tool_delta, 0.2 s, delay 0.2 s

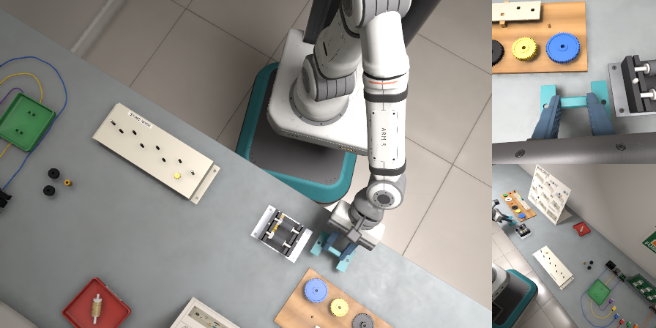R 205 1113 37, -32 79 -52, -85 0 53, 31. Camera 1169, 0 98 21, 100 0 0

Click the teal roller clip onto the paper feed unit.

R524583478500500500470
